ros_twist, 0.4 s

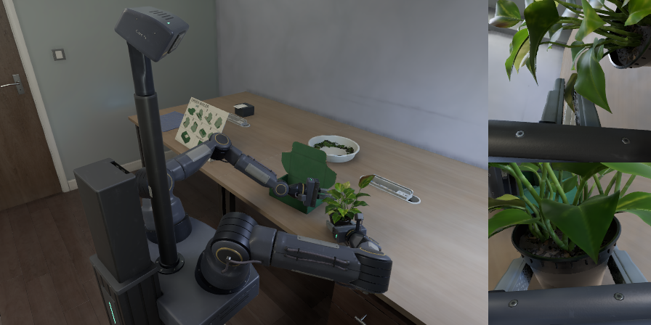R 610 -227 41, 58 78 -24, 80 -59 0, 74. L 656 -171 123, 62 -78 -9, -19 -4 -98, 11. Base. Camera -381 -672 848, 63 62 -46, 70 -71 0

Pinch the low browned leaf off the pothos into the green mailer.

right_twist: {linear: {x: -0.001, y: 0.002, z: 0.000}, angular: {x: 0.00, y: 0.00, z: 0.00}}
right_gripper: {position: 0.070}
left_twist: {linear: {x: 0.002, y: 0.005, z: 0.008}, angular: {x: 0.00, y: -0.02, z: 0.00}}
left_gripper: {position: 0.009}
cmd_vel: {linear: {x: 0.000, y: 0.000}, angular: {z: 0.000}}
